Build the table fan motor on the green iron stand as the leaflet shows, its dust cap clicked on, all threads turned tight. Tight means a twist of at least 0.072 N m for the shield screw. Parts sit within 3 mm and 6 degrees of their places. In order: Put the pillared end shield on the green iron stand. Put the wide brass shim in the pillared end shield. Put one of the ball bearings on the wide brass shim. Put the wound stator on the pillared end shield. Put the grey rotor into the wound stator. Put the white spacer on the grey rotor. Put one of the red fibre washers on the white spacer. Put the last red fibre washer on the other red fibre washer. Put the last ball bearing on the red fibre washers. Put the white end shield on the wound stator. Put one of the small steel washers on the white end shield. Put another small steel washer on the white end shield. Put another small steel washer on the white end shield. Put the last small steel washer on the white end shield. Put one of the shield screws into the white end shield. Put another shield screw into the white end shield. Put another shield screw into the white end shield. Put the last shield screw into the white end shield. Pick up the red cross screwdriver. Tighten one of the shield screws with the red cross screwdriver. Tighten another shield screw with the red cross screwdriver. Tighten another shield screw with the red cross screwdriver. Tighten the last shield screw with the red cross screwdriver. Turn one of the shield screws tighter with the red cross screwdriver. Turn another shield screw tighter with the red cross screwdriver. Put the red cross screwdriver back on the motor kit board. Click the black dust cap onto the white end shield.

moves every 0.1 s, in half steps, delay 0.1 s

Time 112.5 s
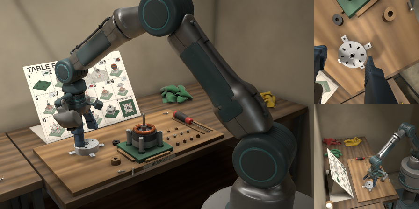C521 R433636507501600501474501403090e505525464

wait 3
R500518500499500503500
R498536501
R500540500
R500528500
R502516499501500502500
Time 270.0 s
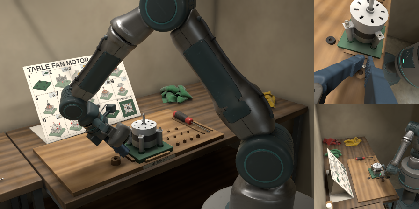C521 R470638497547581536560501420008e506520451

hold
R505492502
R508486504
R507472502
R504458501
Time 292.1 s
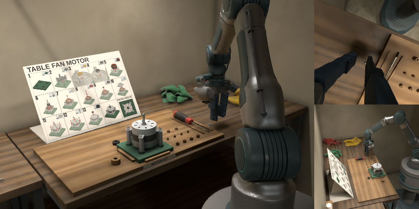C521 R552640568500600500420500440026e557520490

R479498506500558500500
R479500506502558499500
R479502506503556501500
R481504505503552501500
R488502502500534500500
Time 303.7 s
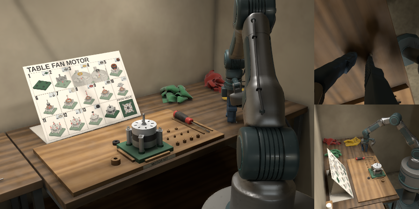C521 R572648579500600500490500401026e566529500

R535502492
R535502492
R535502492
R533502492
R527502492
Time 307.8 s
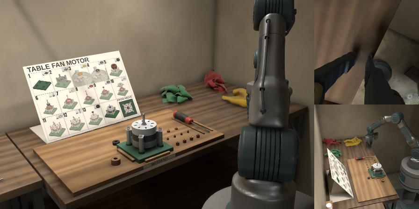C521 R599648576500600500570500428026e579530499

R504502499500484500500
hold
hold
R500500500
hold
R502494499500502500500
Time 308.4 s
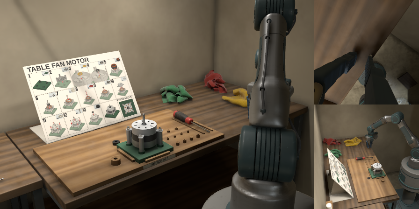C521 R600648575500600500578500438026e579530499

R506486500503506501500
R517482500506516504500
R534486500510532509500
R542498500510536511500
R534512500510530509500
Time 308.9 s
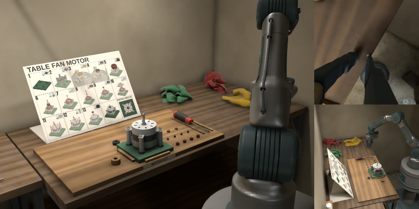C521 R603646576497600503571504429026e581529497

R518518502506518504500
R506518500
R499514498
R499506496
hold
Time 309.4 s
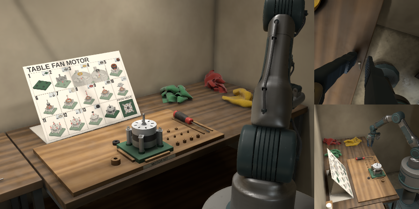C521 R608650576494599508559510420026e585530498

hold
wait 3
R499502503
R498506507503500501500
R500504506
hold
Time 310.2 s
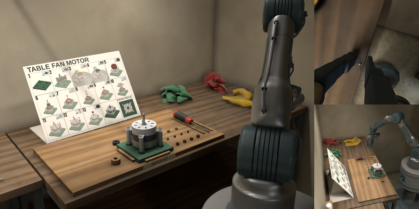C521 R608651577494599508559511420025e585531498

hold
hold
R503502501
R503504501499500498495
hold
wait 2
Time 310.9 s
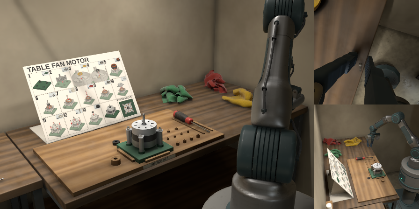C521 R608651578493599509560511421025e586532499

R503504501499500498494
hold
R503504501499500498490
R502504499
hold
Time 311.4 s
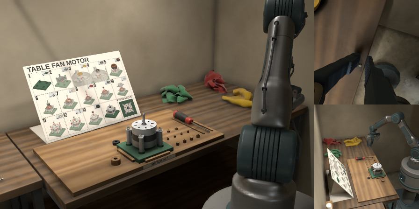C521 R608651578493599509559511420018e586532499

R502504499501500497493
hold
hold
R499502498500498500500
hold
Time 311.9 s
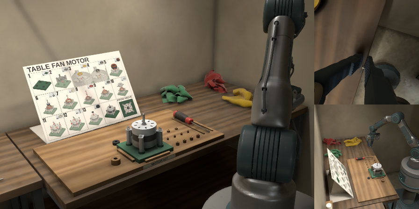C521 R609651578494599509559511420012e586532499

hold
R499496498500500500500
hold
hold
R499498498502500499503
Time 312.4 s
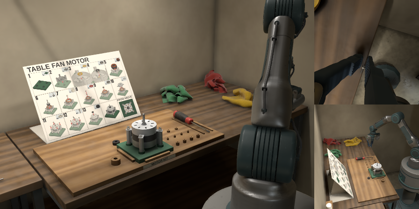C521 R609651578493599509559511420011e586532499

hold
hold
R499496496
R496498495497500499500
R495498493
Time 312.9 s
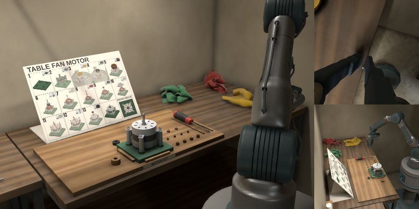C521 R609651578493599510559512420014e586531499

R496500495
hold
hold
hold
hold
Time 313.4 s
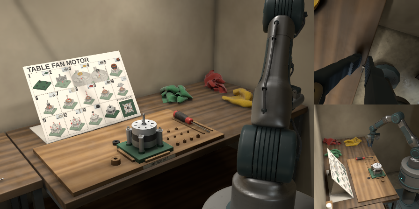C521 R608651578494599509559511420014e585531499

hold
hold
hold
R499500496500500500493
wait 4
R499500498500500500497
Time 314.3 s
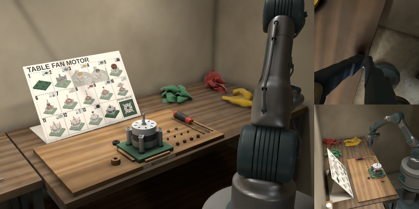C521 R608651577493599509559511420008e585531499

hold
hold
hold
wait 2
R499492498
R499486498
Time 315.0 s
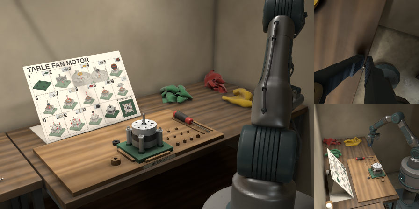C521 R608651577493599508559511420008e585531499

R499476498
R497470499
R493470505
R489472510
R486474515
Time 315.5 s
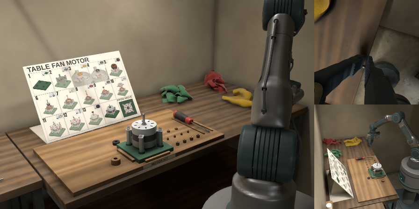C521 R607646578494599509559511420008e584530497

R486472515
R486468507
R478464493501500497500
R458456472502500495500
R436452457504500492500
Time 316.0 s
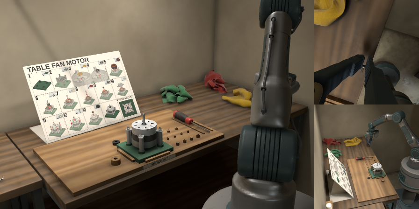C521 R603639580495599509559510420008e582528496

R419448446505500490500
R411450443507500489500
R407452442507500489500
R407454442505500490500
R407454442505500490500
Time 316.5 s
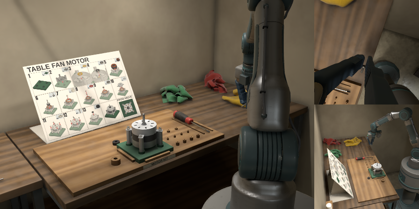C521 R582627567504599514560509421008e569514479

R407456442505502490500
R406456440505502490500
R406458438504500488500
R406460438505500490500
R406462440505500490500
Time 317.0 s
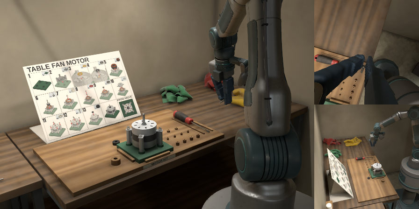C521 R558616552515597519561507421008e558506460

R404464441505500490500
R404466439505500490500
R403470437505502490500
R403470437505502490500
R402474440505500490500
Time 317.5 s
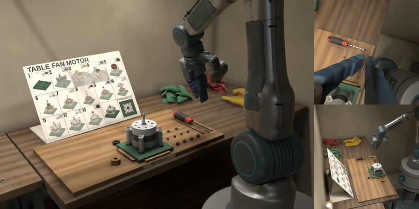C521 R534608537524594524560505420008e554503446

R402476440505500490500
R401482438504500488500
R399486438504502488500
R399492438504502488500
R399498438505500490500
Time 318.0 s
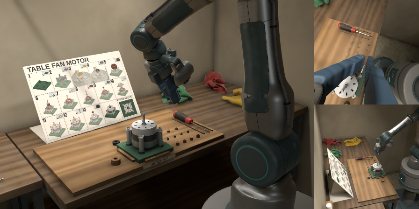C521 R510603522535589529560503420008e549503443

R401508438505500490500
R402518440505500490500
R407534442504502488500
R413552446503502490500
R429576455502500493500
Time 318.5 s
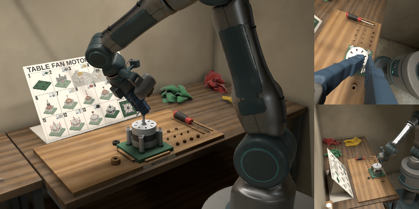C521 R483610506545583535560501420008e528508447

R447594466502500495500
R469606479
R486606490499500498500
R497588497498500501500
R502564499
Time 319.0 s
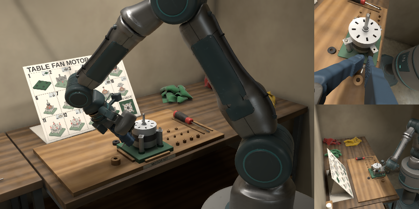C521 R475634501548580536560500420008e509517451

R502532499
hold
hold
hold
hold
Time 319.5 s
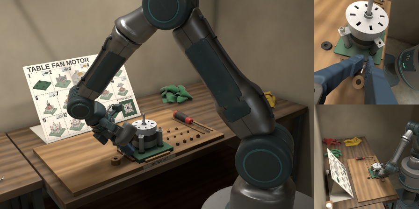C521 R475639501547581535560500420008e507519452

hold
R505498502
hold
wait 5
R501500496
R495500493
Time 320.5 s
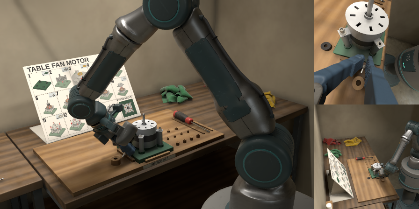C521 R475639501547581535560500420008e507519453

R492500490
R490496491
R493494492
R493492492
R491492493
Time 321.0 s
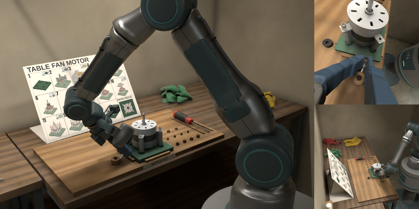C521 R473638499547581535560500420008e506519452

R491494493
R494496494
R495496493
R496496495
R497496497
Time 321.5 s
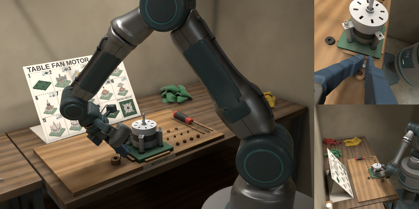C521 R471638497547581535560500420008e506520451

R499496498
hold
hold
R504492501
R507486502500502500500
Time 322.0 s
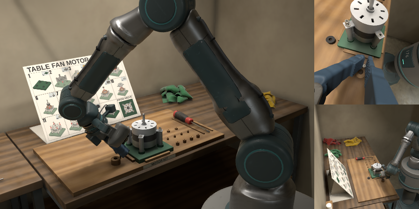C521 R470638497547581535560500420007e505520451

R511476502500512500500
R513468500498524501500
R514466497498542501500
R518470496496558499500
R519476495496568499500
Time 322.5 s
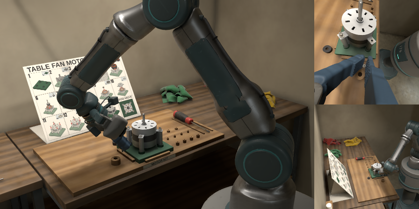C521 R473631497553581524542500409007e507519452

R519476495496568499500
R519476493496568499500
R517476494496568501500
R517478494496568501500
R514478493496566501500
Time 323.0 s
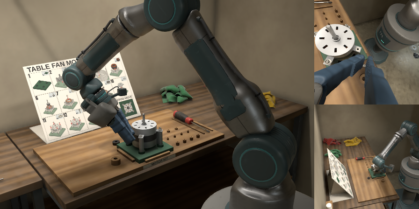C521 R477626496556582487483496402007e508521462

R514480493496566501500
R513480495497568503500
R514480497497568503500
R512480498497566503500
R509482497498566505500
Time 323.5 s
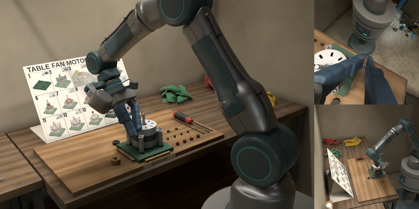C521 R479621495537582456431493428007e516520469

R509482497498566505500
R510482499498568505500
R509484501499568504500
R509488501499566504500
R509492501499564504500
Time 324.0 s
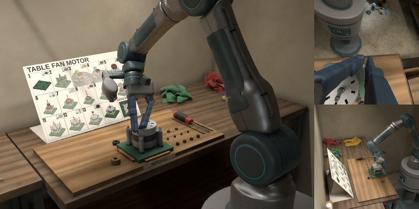C521 R481618495503582442403489479007e529514469

R507504502501554504500
R505514502501542502500
R503514501501524502500
hold
hold
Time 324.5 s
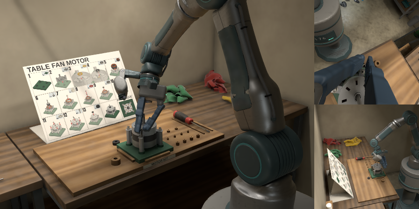C521 R482620496480581445402487516007e537511466

hold
hold
hold
R501498496
hold
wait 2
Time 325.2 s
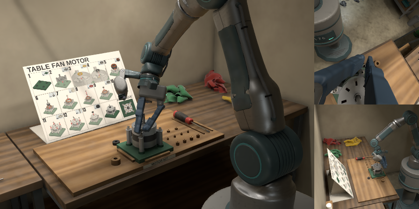C521 R482620495480582446402487515007e537510466

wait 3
R499498504
R497500510
R497502514499500498500
R497502514
R498502513
R498500511
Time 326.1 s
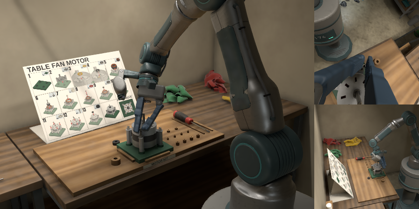C521 R481620498481581445402488515007e536512468

R500500506
R501500502
hold
hold
hold
